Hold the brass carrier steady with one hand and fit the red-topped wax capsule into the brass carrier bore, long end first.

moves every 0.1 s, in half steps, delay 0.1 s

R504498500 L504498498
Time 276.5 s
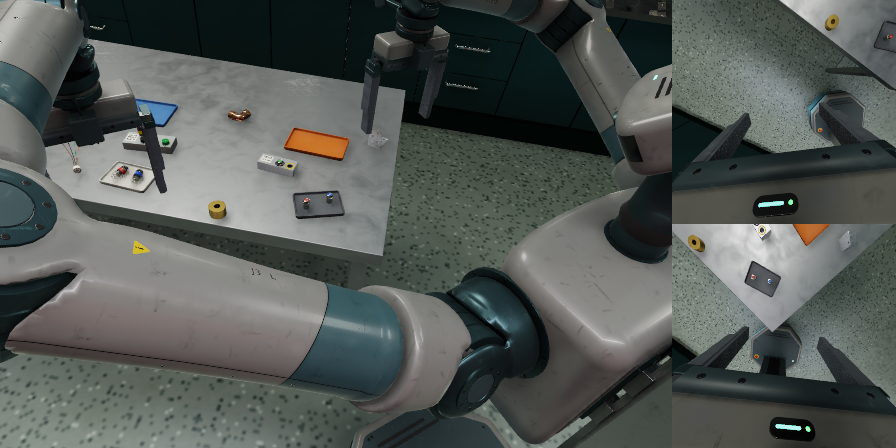C545 R539622441500600500587500549128e617577467 L426621374500600500587500549128e452554292

hold
L502498496
R502498498 L498498490502498500500
L493498482502496500500
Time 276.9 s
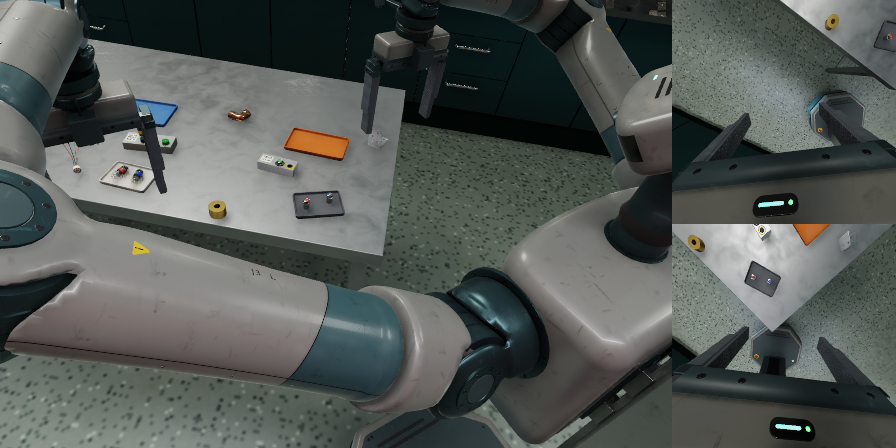C545 R540622441500600500587500549128e617577467 L426621374500600500587500549128e451554292

R502498498 L489500472504494498500
L487502464504492498500e497514472
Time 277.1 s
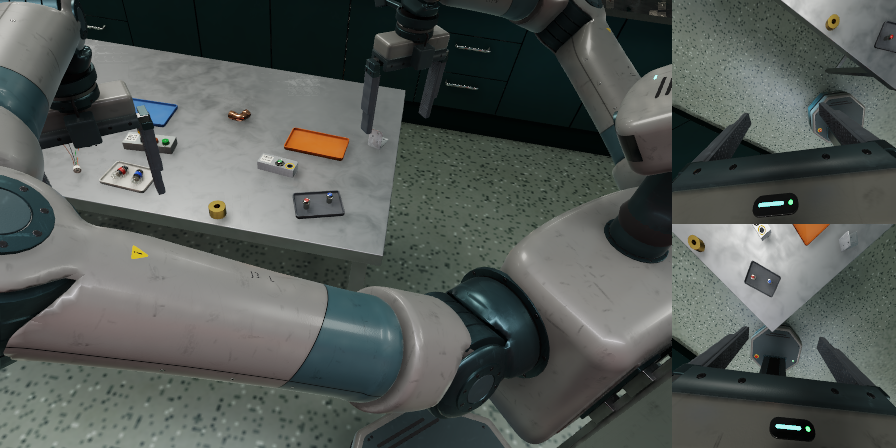C545 R539622441500600500587500549128e617576467 L425621373500600501587499550128e451556290

L482504459504490496500e499518466
L480506455506490496500e498522460
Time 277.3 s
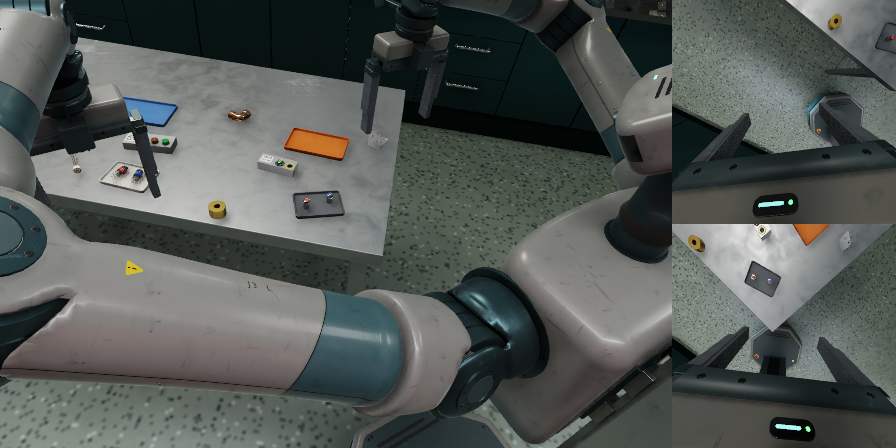C545 R539622441500600500587500548128e617576467 L424622369502600502585497552128e451557287

L480510449506488496500e496532454
L480516445508488494500e494538450
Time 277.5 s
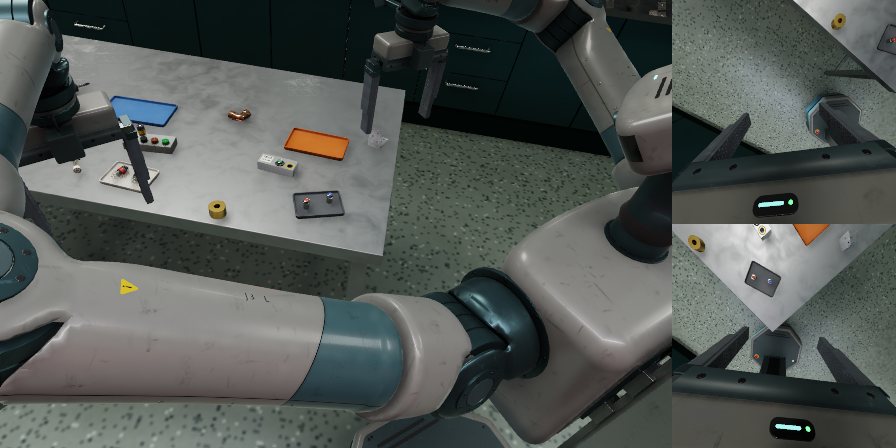C545 R539622441500600500587500548128e617577467 L422622365503600504584495555128e451560282

L480522443508488492500
L482528443508488492500
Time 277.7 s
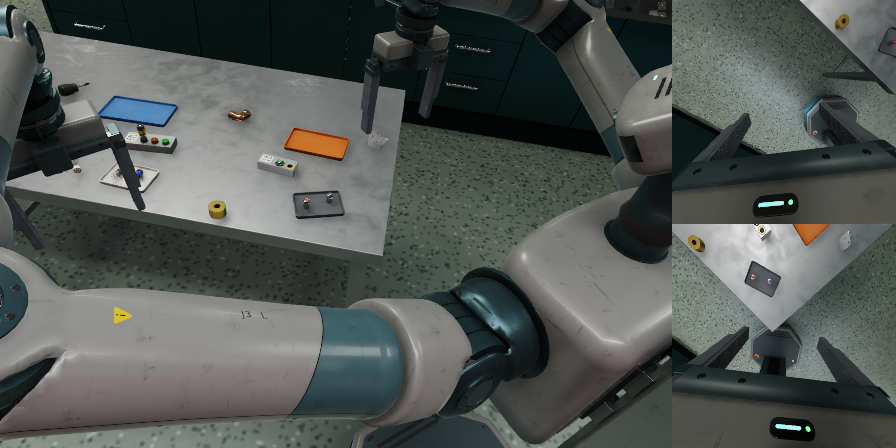C545 R539622441500600500587500548128e617576467 L420624362504600506582493557128e450563277

L484534445508488490500e492560448
L488542448510488488500e492566448
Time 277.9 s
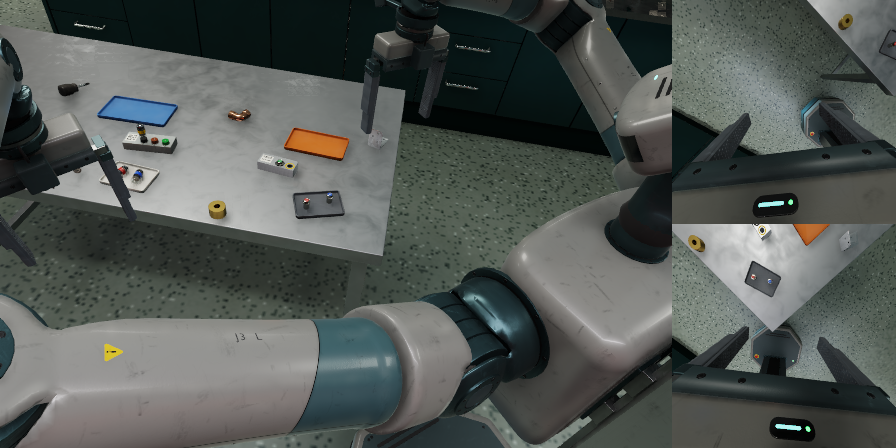C545 R539622441500600500587500548128e617577467 L418627356507599510579488560128e450569273

L492548454509490486500
L499554462509492486500
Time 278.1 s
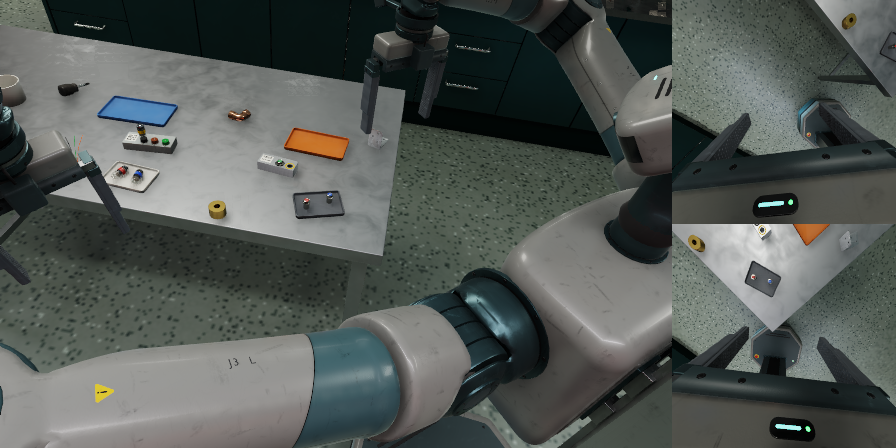C545 R539622441500600500587500548128e617577467 L417630353510599512577484562128e449575268

L503560470509494486500
L509566482509496484500
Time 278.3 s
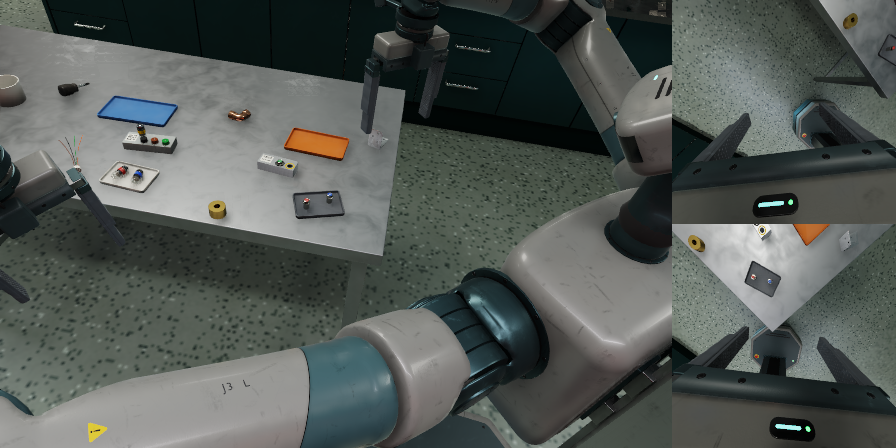C545 R539622441500600500587500548128e617577467 L417634350514598516575479563128e448582265

L514570493511498484500e483594483
L520570507511500482500e482600493
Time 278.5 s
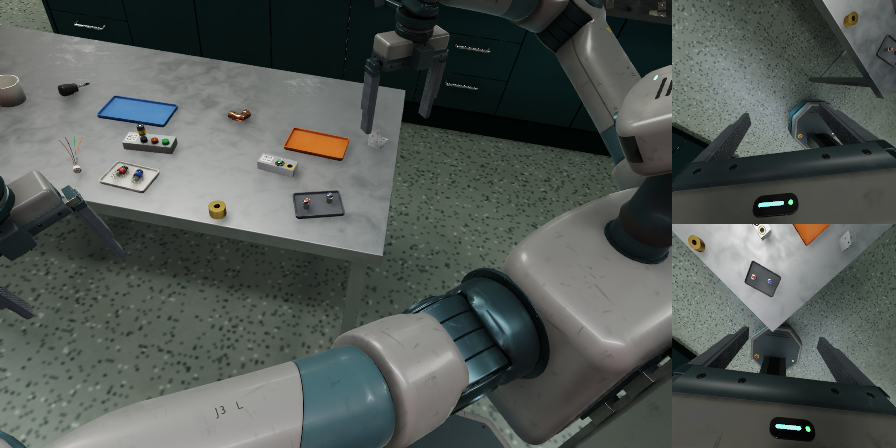C545 R539622441500600500587500548128e617577467 L417640349518596519573474563128e447589263

L527570519509504484500e478600507
L533568533509508484500e477602517
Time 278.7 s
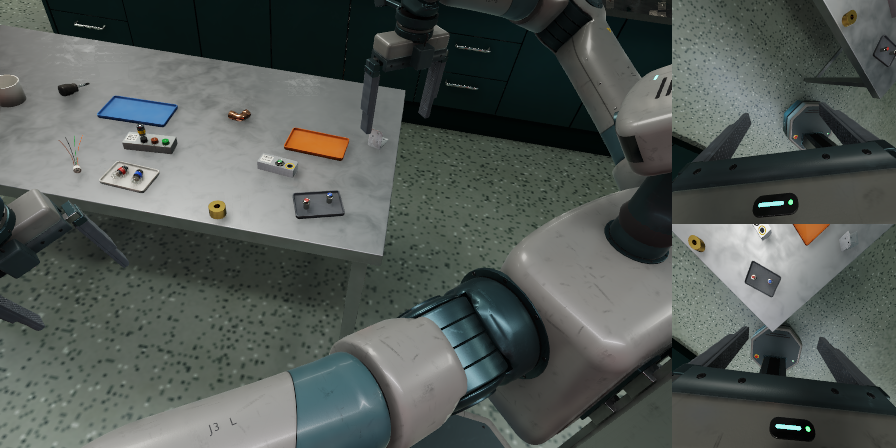C545 R539622441500600500587500548128e617577467 L418646349523595522572468562128e446597262

L538564545509510484500e475602531
L542558554509512486500e474602541
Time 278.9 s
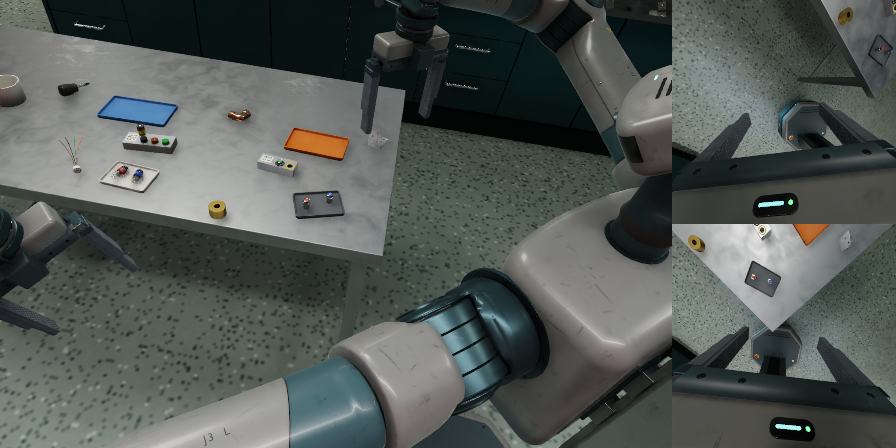C545 R539622441500600500587500548128e617577467 L421653353529592525571462559128e444604264

Re496502500 L547552564507514486500e474598553
L551544572508516488500e474592561
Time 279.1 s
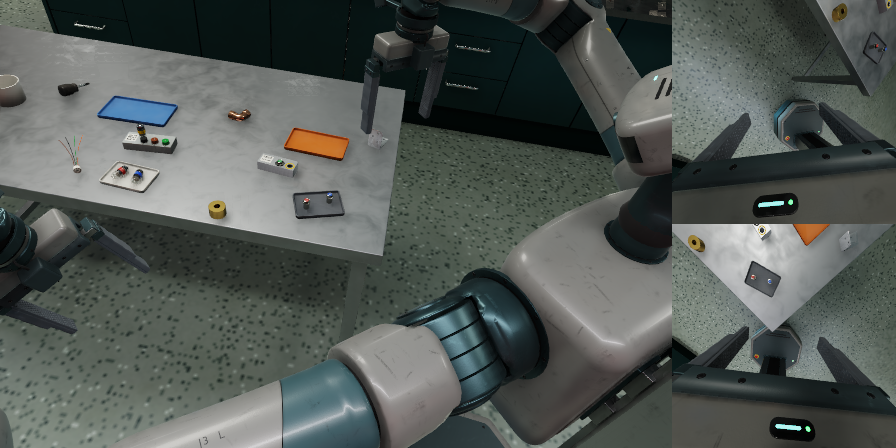C545 R539622441500600500587500548128e617577467 L424657357533591525572458556128e442612267

L553536580508520490500e473580575
L555528584508522492500e475568579
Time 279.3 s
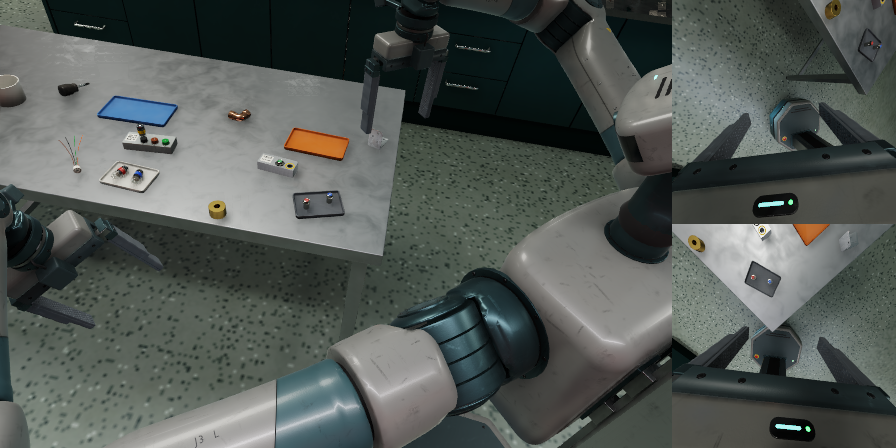C545 R539622441500600500587500549128e617577467 L427660362538589526572455552128e440619272

L555520584506522494500e477556583
L555512584506520496500e479546585
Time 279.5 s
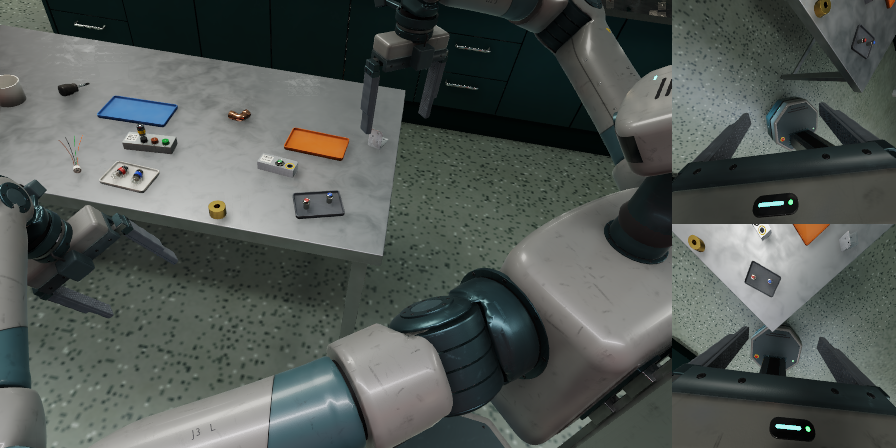C545 R539622441500600500587500549128e617577467 L432663369541588525574452546128e438623278

L555508582504520498500e481536585
L553502578504520500500e483526585
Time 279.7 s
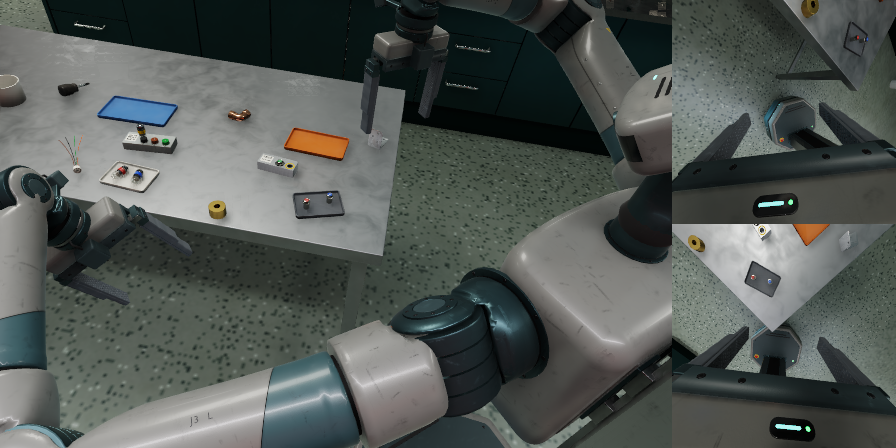C545 R539622441500600500587500548128e617577467 L436664376544587523576450541128e436626285

L551496574504520502500e485520585
L549492568504520502500e489516576
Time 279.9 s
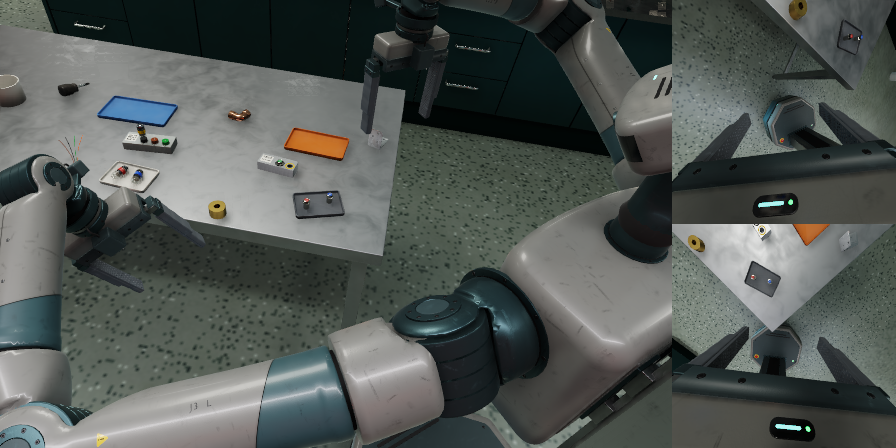C545 R539622441500600500587500548128e617577467 L441665384545587521579450535128e435628292

L546490562502518504500e491510572
L542490554502516504500e493504566
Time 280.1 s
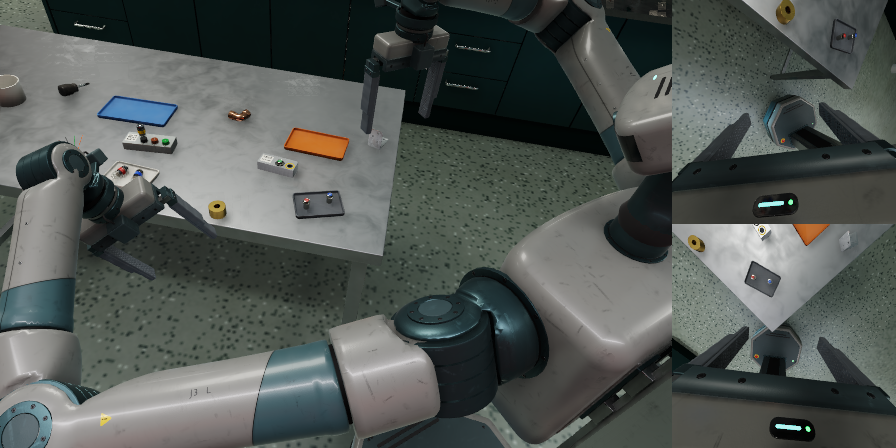C545 R539622441500600500587500548128e617577467 L444664388546587520581450531128e434629297

L538488549502514504500e494500560
L534488541502512504500e496498552
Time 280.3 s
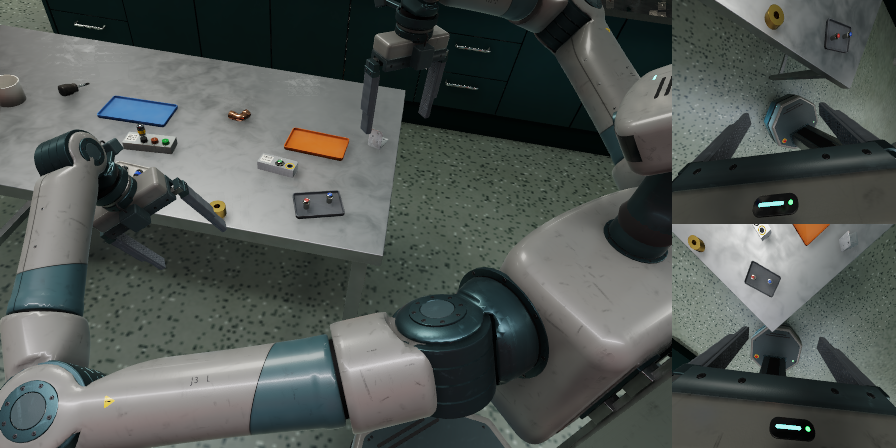C545 R539622441500600500587500548128e617577467 L447664393546587518583451528128e434629302

L529488535502512504500e496494548
L523490527500510504500
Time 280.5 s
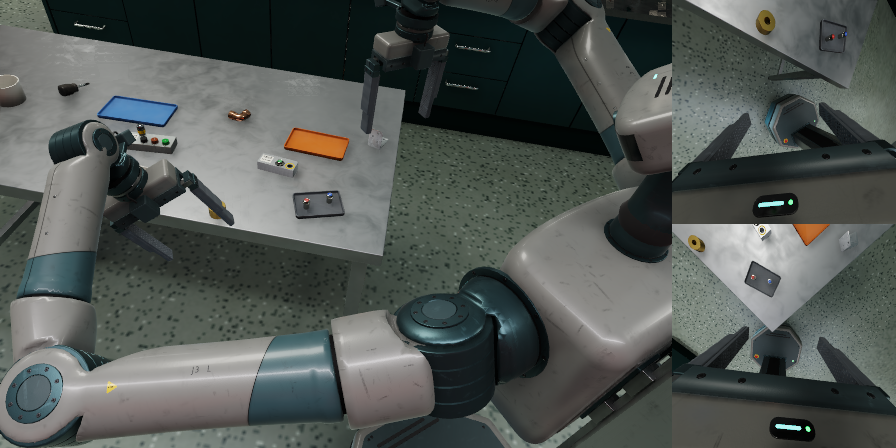C545 R539622441500600500587500548128e617576467 L450663396545588517584452524128e434628306

L517490519
L512492512500504502500
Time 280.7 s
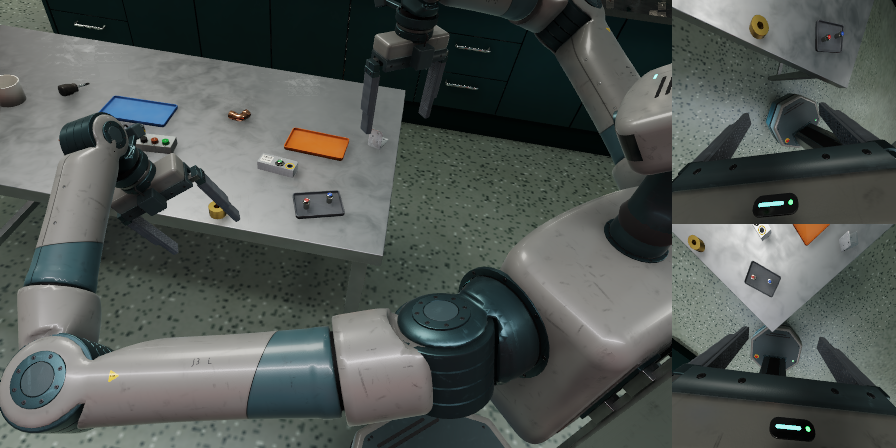C545 R539622441500600500587500548128e617577467 L451662399545588515585453522128e433628309

L508494506
hold
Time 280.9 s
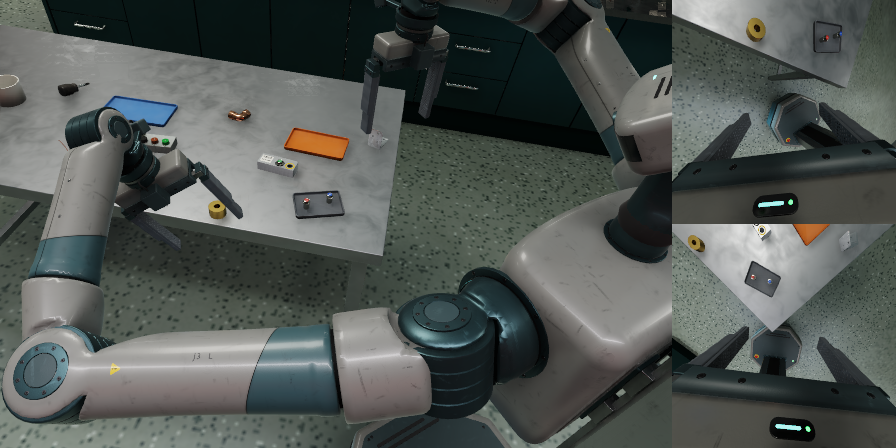C545 R539622441500600500587500548128e617577467 L452662400545588515586453521128e433628310

hold
L502498500
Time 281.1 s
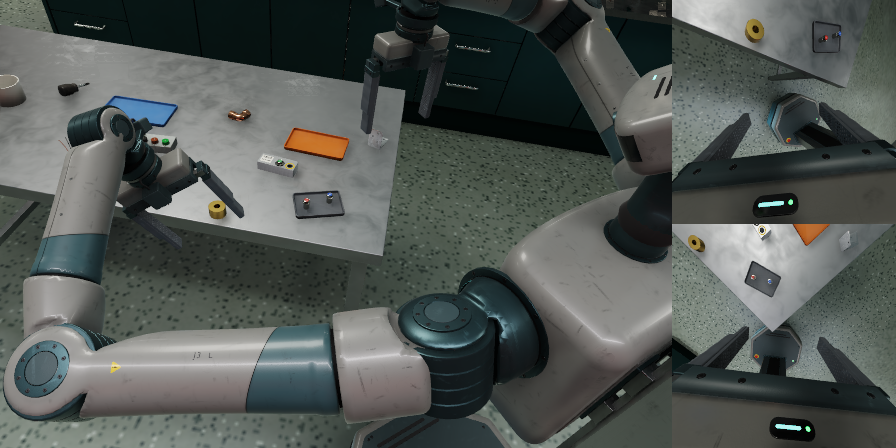C545 R539622441500600500587500548128e617577467 L452662400545588515586453521128e433628310

hold
L504498500
hold
L506496498
hold
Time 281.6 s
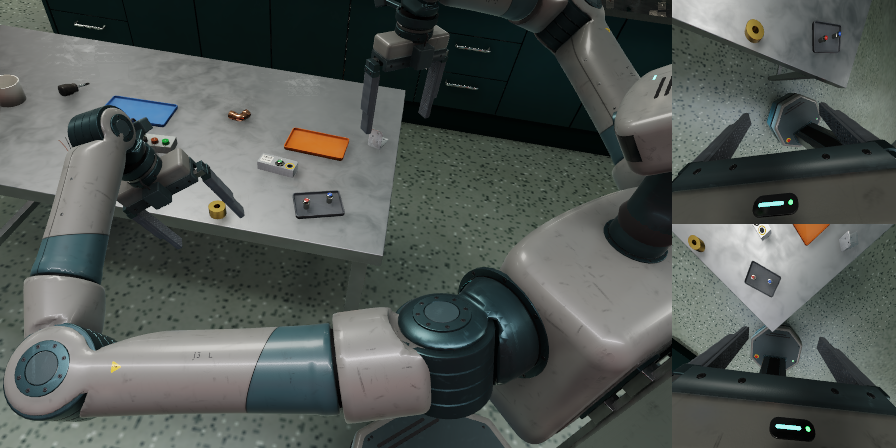C545 R539622441500600500587500548128e617577467 L452662400545588515586453521128e433628310

hold
hold
L510498510500502502484
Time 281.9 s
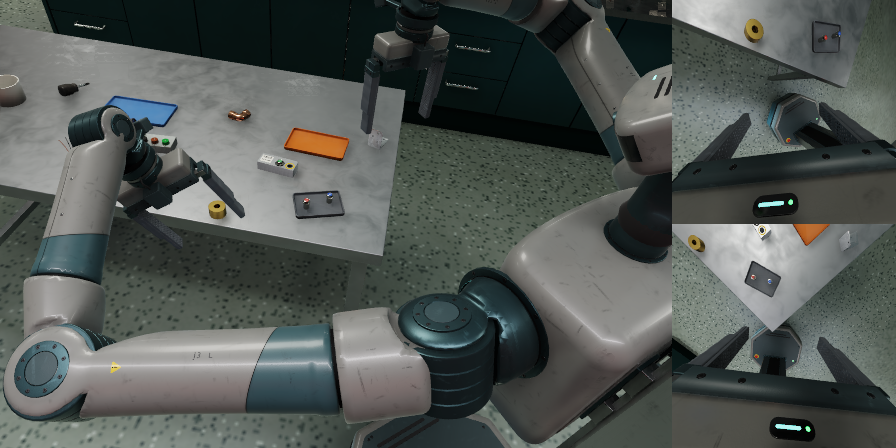C545 R539622441500600500587500548128e617577467 L452661400545588515586453521128e433628310

L521498521500506506469
L544500544498510512500
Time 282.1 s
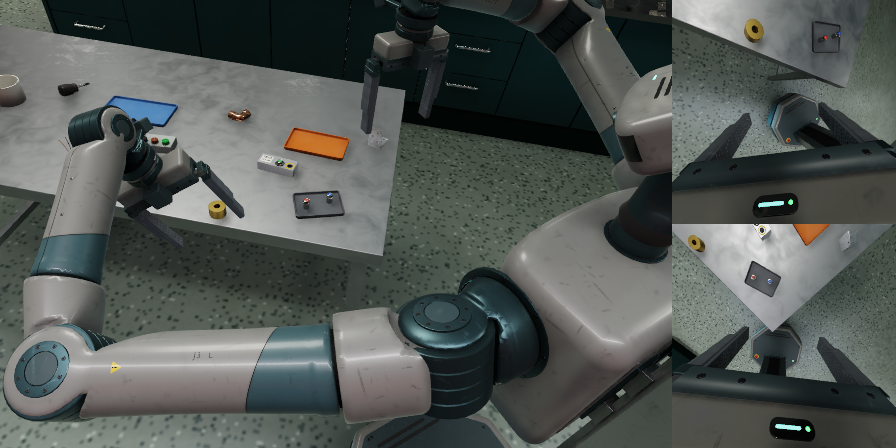C545 R539622441500600500587500548128e617577467 L453661400544588515586453520098e433628311

L563500564499516520484
L581500585497520524500
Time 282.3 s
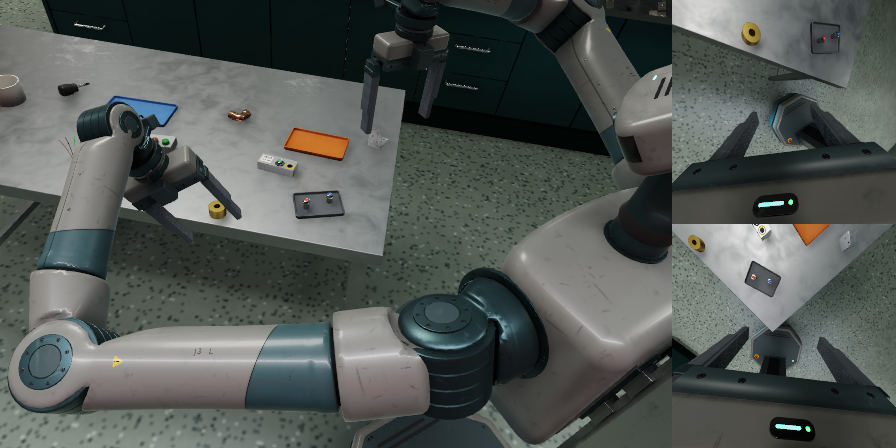C545 R539622441500600500587500548128e617577467 L457662405541591512589458517081e434629317

L590498597497524528485
L596498602497526528500e526480649
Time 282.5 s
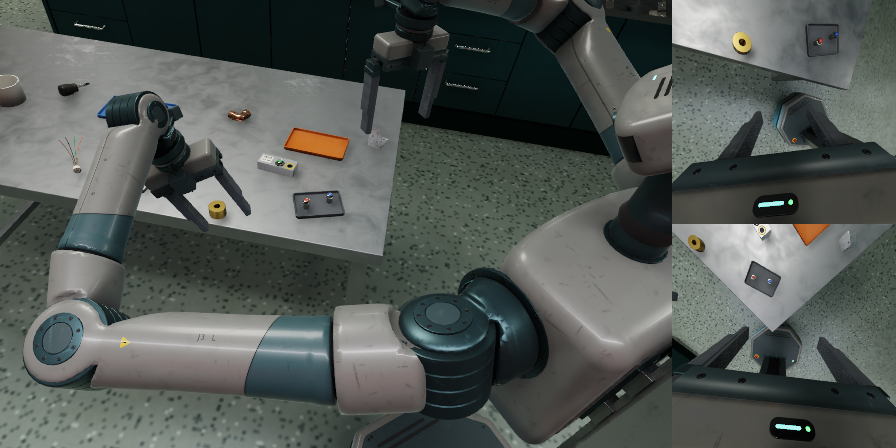C545 R539622441500600500587500548128e617577467 L464662413534593509593465512066e435629328

L596498602497526530484e532464647
R504498498 L596500602499526530500e538446643
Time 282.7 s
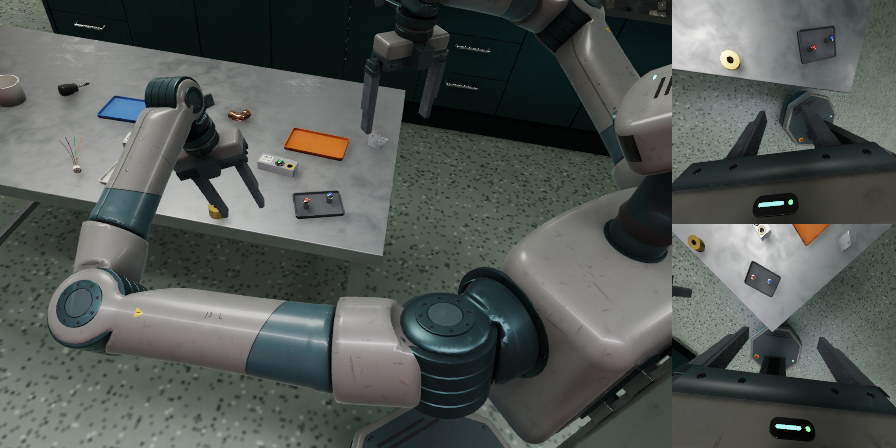C545 R539622441500600500587500548128e617576467 L470662420529595506595471506052e437627340

L596500602499526530484e548442644
L594502602499526530500e558446642
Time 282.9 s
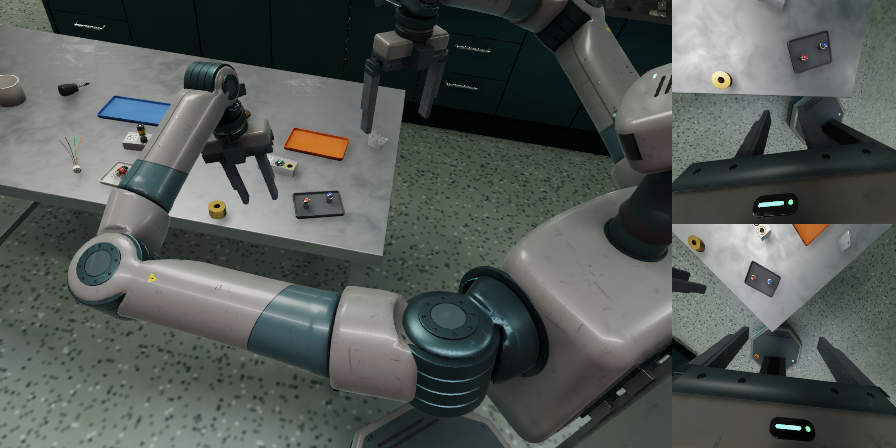C545 R539622441500600500587500548128e617577467 L479662430519598503598481498034e440622352

L592506599499524528496e565446636
L581524589499522526500e567460620
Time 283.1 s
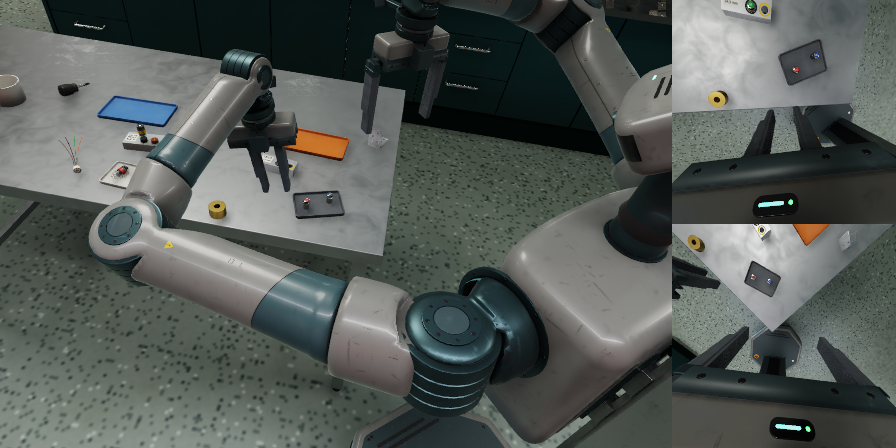C545 R540622441500600500587500548128e617577467 L485663436513599502599487492030e445618363

L571544577499518522500
L552568556501514516500
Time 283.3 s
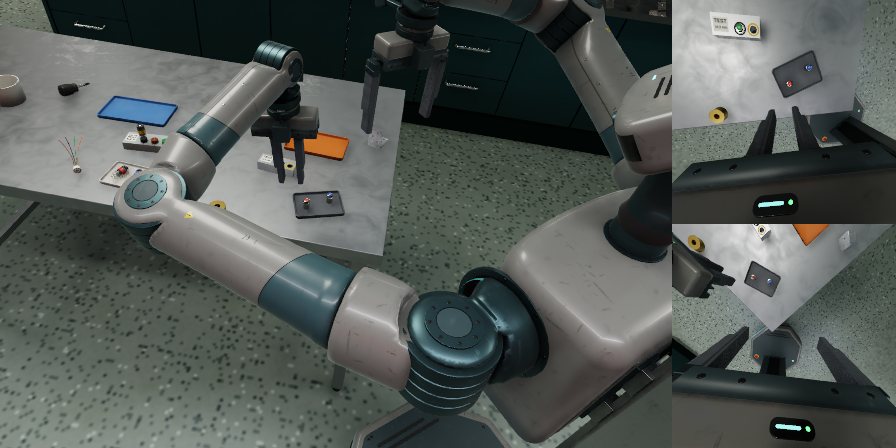C545 R540622441500600500587500548128e617576467 L493666445505600500599495485030e451615372

L533580535500508510500
L517574515
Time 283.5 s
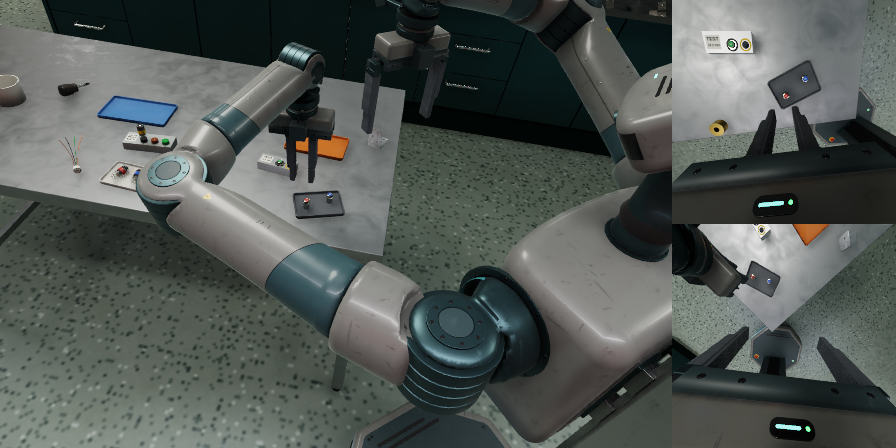C545 R540622441500600500587500548128e617576467 L496670449501600499598499482030e454617377

L506558504
L502532500
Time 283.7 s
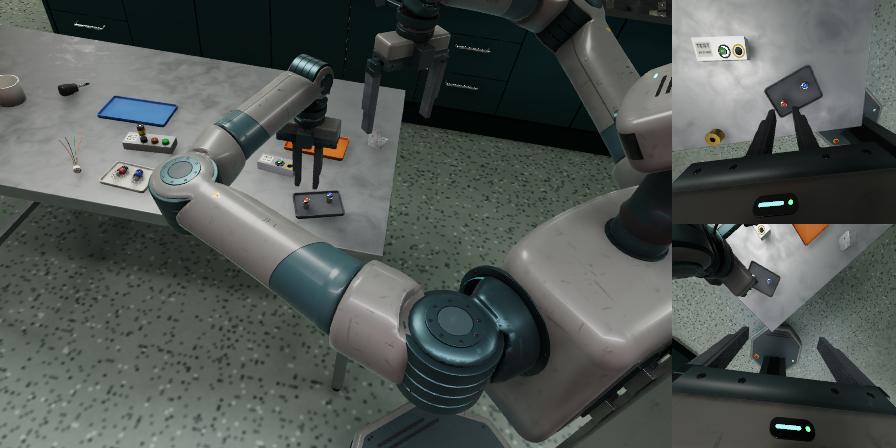C545 R540622441500600500587500548128e617576467 L497677450500600499598500481030e455620377

hold
L502502500
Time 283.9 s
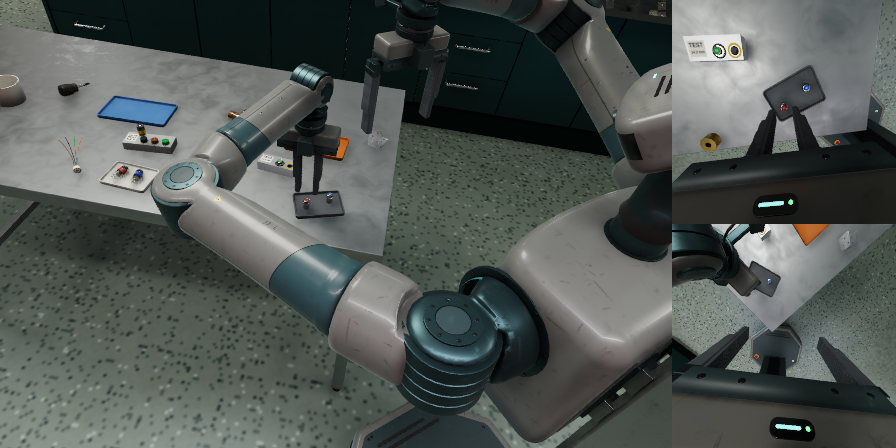C545 R540622441500600500587500548128e617576467 L497680450500600499598500481030e455622377

hold
hold
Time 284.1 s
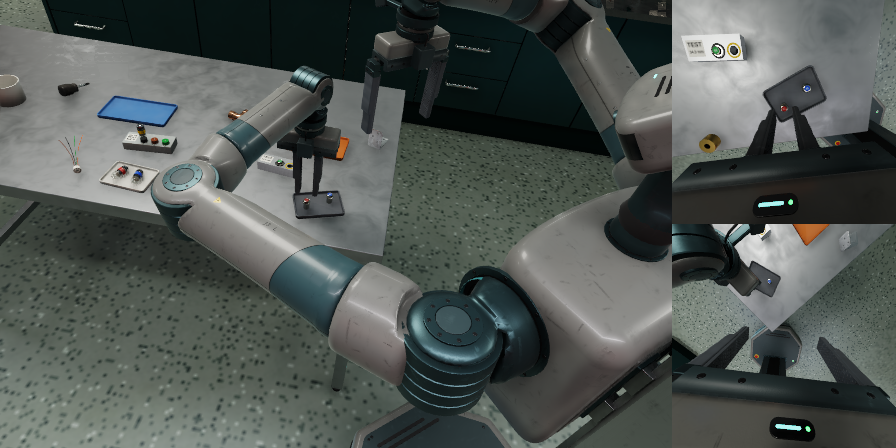C545 R540622441500600500587500548128e617576467 L497680450500600500598500481030e455622377

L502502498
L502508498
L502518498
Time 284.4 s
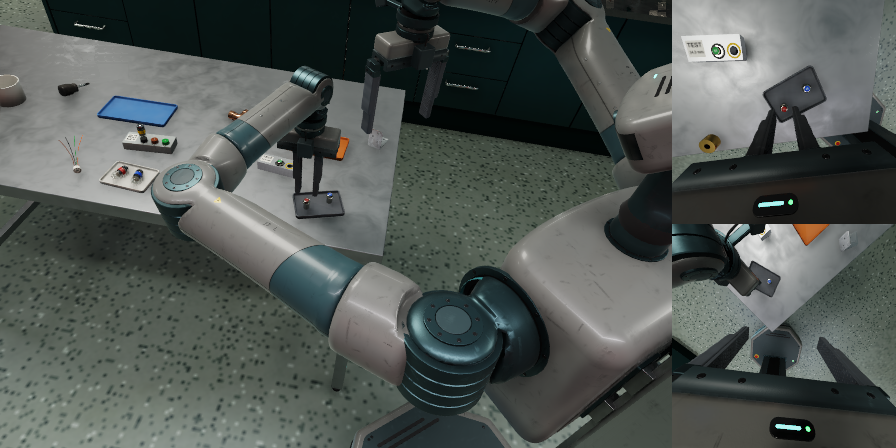C545 R540622441500600500587500548128e617576467 L497680450500600500598500481030e455622377

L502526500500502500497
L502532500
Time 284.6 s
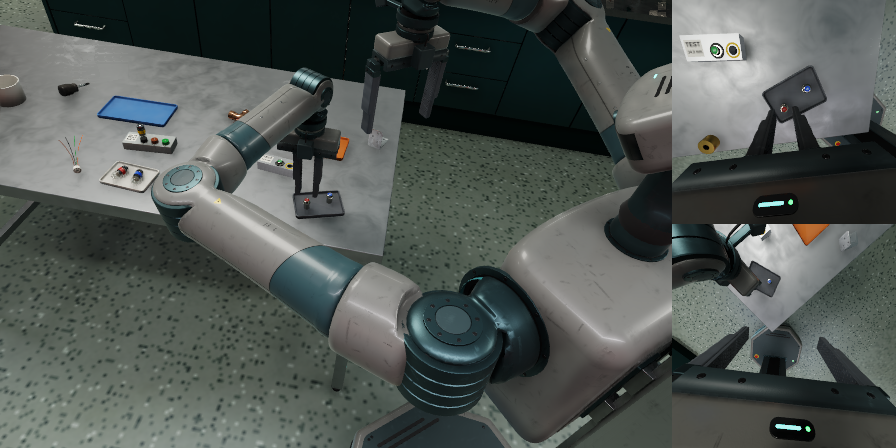C545 R540622441500600500587500548128e617576467 L497682450500600500598500481030e455623377

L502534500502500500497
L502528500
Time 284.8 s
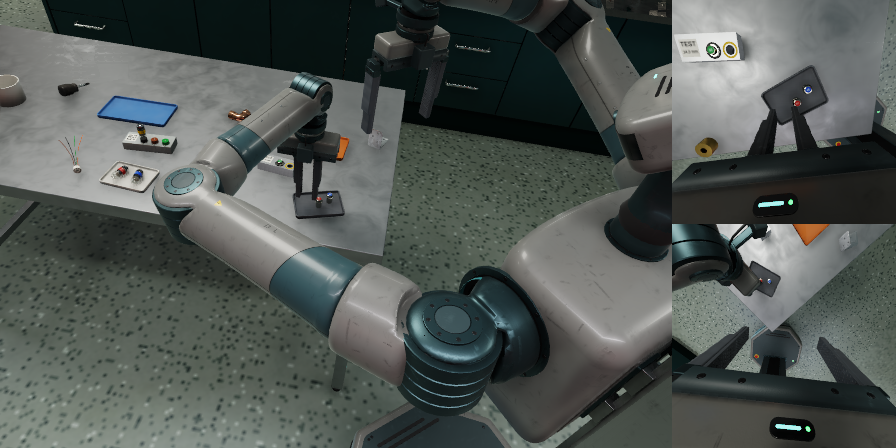C545 R540622441500600500587500548128e617576467 L497685450500600500598500481024e455625377

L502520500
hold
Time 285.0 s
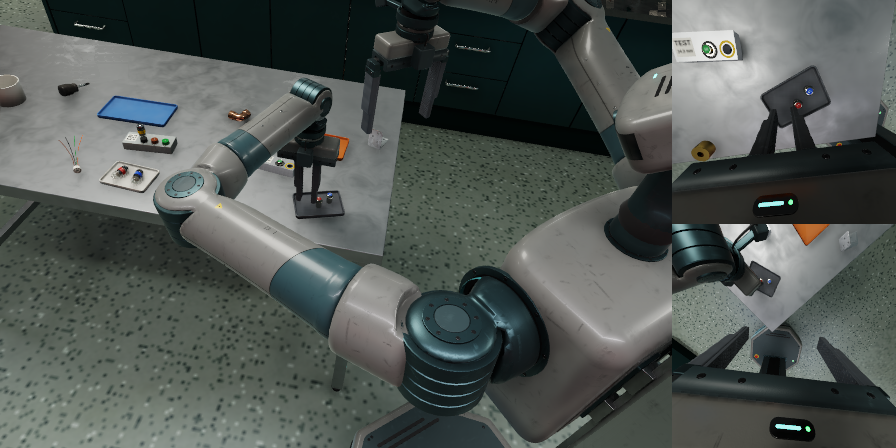C545 R540622441500600500587500548128e617576467 L497687451500600500598500481024e455626376

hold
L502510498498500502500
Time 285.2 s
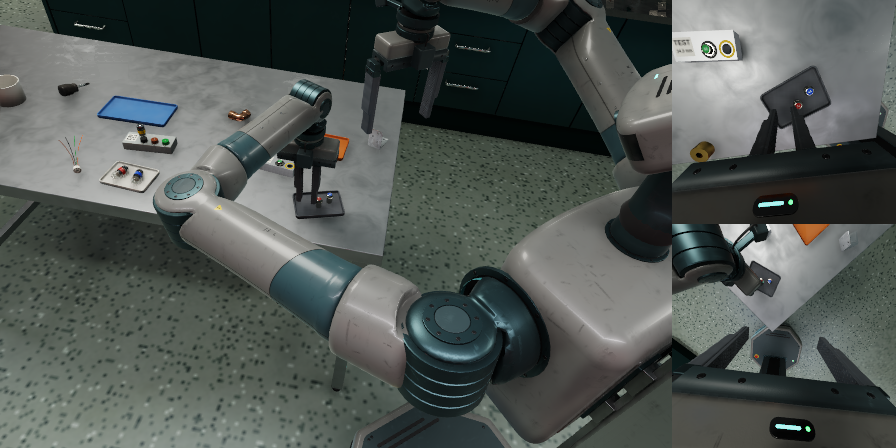C545 R540622441500600500587500549128e617576467 L497687451501600501598499481024e455626376

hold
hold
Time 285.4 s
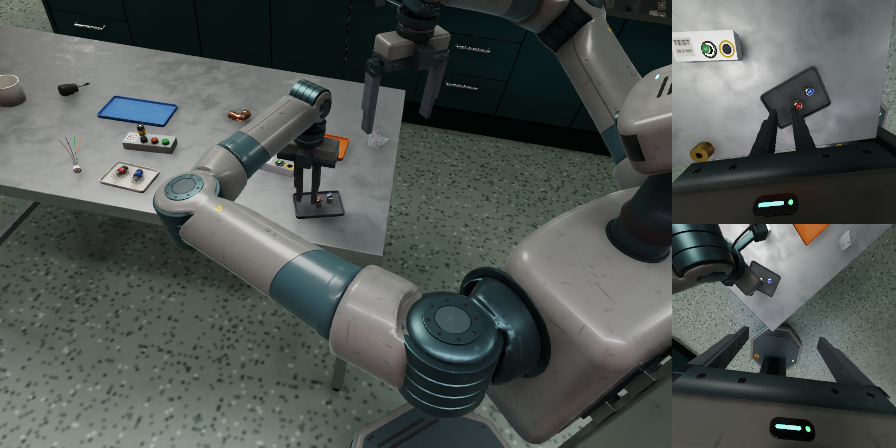C545 R540622441500600500587500549128e617577467 L497687451501600501598499481024e455626377

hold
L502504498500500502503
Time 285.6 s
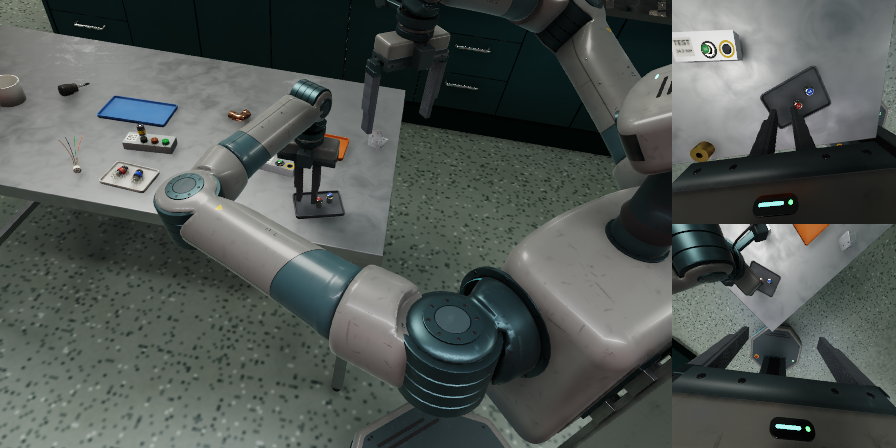C545 R540622441500600500587500548128e617577467 L497687451501600501598500481024e455626377

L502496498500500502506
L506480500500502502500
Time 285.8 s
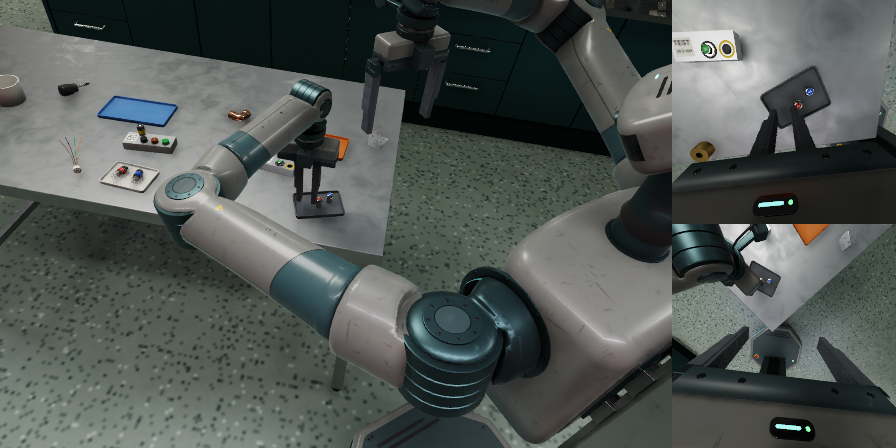C545 R540622441500600500587500548128e617577467 L497687451500600501598500481030e455626377

L512464502500508502500
L532466505500520500500
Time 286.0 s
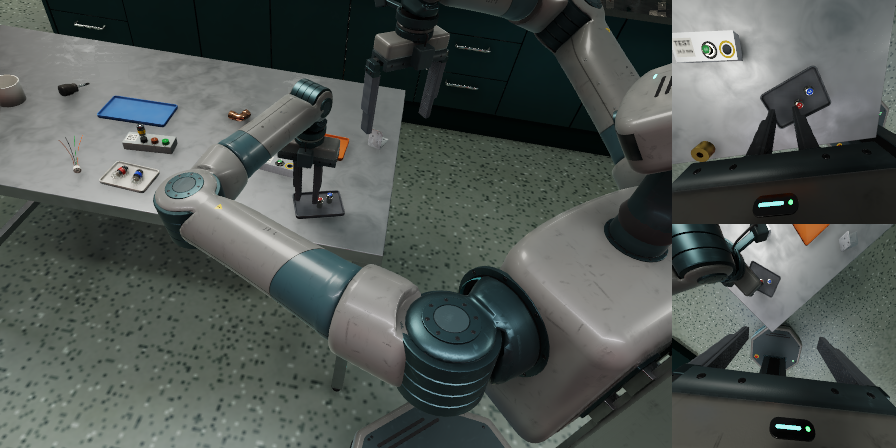C545 R540622441500600500587500548128e617577467 L498684451500600501598500479030e455625377

L546482508500530500497e523486531
L546510508500528500500
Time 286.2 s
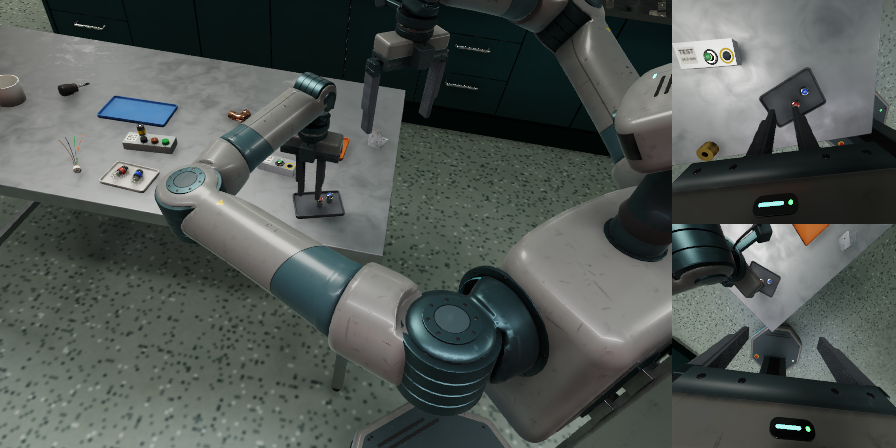C545 R540622441500600500587500548128e617576467 L501683451500600500596500473027e457623379

L532528507500520500497
L516534501
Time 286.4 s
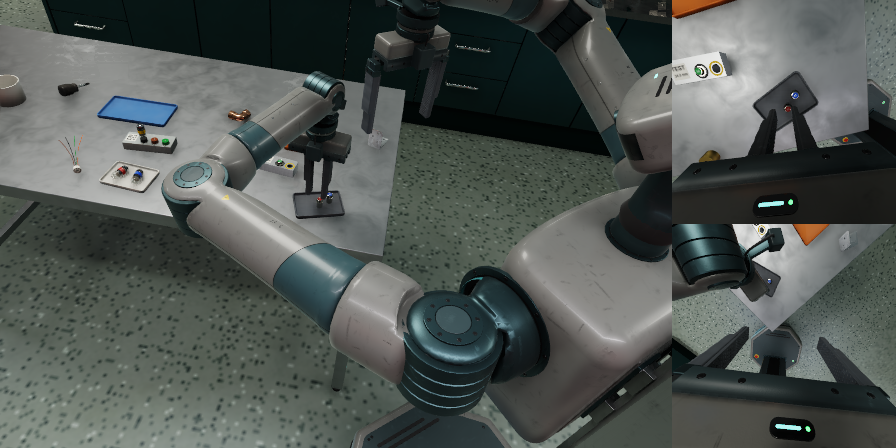C545 R540622441500600500587500548128e617576467 L504684452500600500594500466024e458624381

L506528500500504500500
L502514498
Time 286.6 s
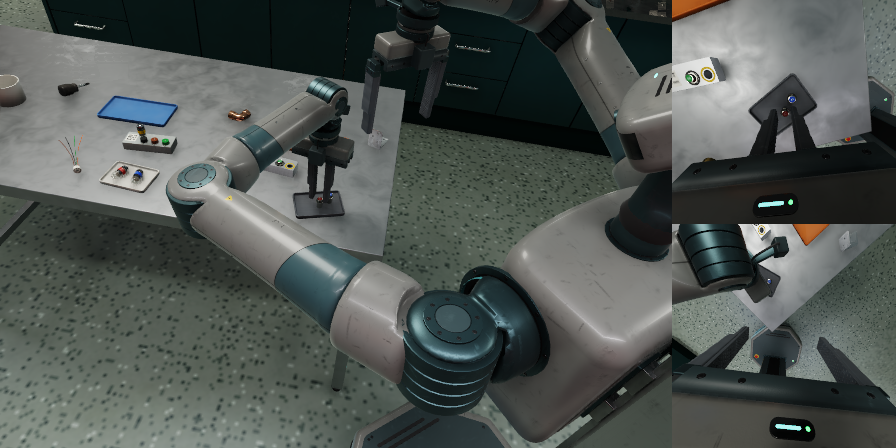C545 R540622441500600500587500549128e617576467 L505688452500600500593500464024e459625381

L502506498
hold
